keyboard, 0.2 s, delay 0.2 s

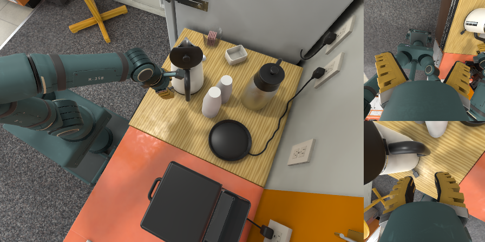R -80 606 332, 28 94 18, 13 15 -98, 42. L -407 310 571, 0 100 0, 88 0 -48, 87. Camera 814, -5 95 31, 100 5 0

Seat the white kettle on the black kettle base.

R> d4 f12 w1 e4 l1 x1
